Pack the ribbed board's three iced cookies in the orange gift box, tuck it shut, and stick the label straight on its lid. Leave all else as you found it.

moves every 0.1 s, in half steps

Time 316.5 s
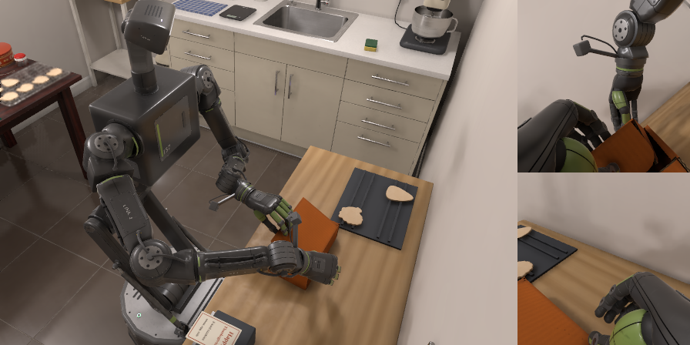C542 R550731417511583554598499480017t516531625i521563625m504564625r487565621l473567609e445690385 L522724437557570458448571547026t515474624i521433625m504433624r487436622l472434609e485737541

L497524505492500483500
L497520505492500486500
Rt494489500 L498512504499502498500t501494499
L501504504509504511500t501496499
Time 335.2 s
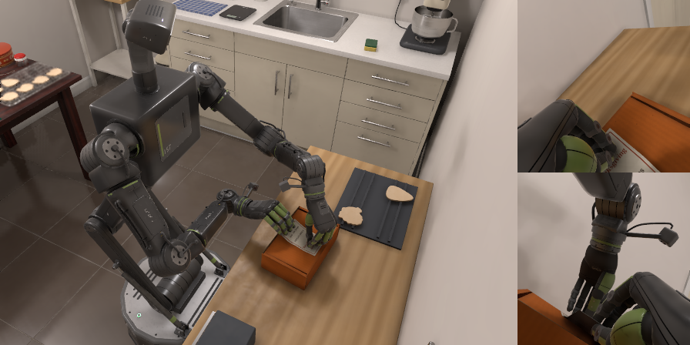C542 R530729448575544451536410476000t516541623i521552625m504552624r487547621l473550610e446722412 L544732434484598489447501585000t515457623i522450625m504453623r488452620l473448610e515711528

R499496498 L494512499
R500494497t500506498i499495498m500497499
Rt500502499i500498499m500499499r500499500 L494512502
R499498498500502500500t500499500i500501500m500501500r500502500l500501500 Lt502490496i497507497m500500501
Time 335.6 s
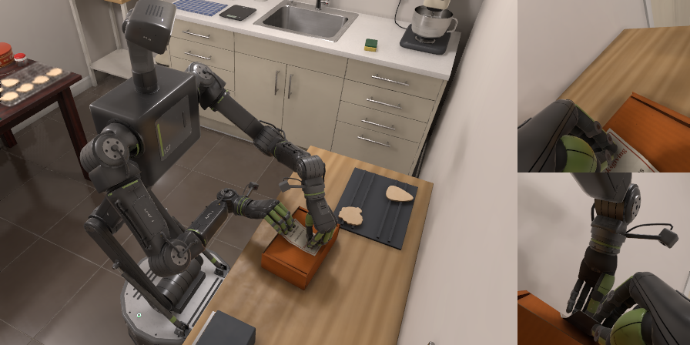C542 R530729448575544451536410476000t516540623i521552625m504552624r487547621l473550610e446722411 L544732434484598489447501585000t515456623i523450626m504453623r488452619l473448610e515711528

R499498498t500497500i500503500m500503500r500504500l500504500 Lt500499499i498502499m500498502
Rt500495500i500505500m500505500r500506500l500505500 Lt500500499i499502499m500497502
Rl500505500 Lt500499499
hold
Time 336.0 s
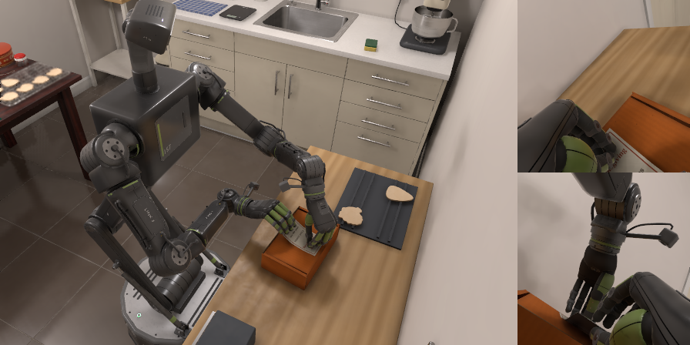C542 R530729448575544450536410475006t516535623i522557625m504557624r487553621l473556609e446722412 L544732434484598489447501585000t515459623i522449625m504453623r488452620l473448610e515711528

Rt499498500
hold
R496498501501500502500
R494496502504500505500t499499500
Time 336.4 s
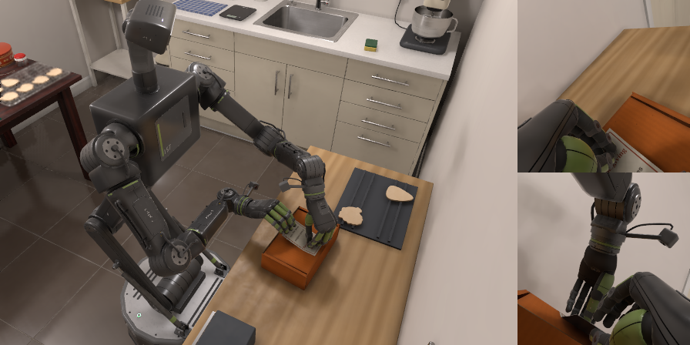C542 R530729448574545450537411475008t516534624i522557625m504557624r487553621l473557609e446722412 L544732434484598489447501585000t515459623i522449625m504453623r488452619l473448610e515711528

R493496503505500506500
R491496505503500507500t499500500
R491496505
R494496505503500503500t499501500
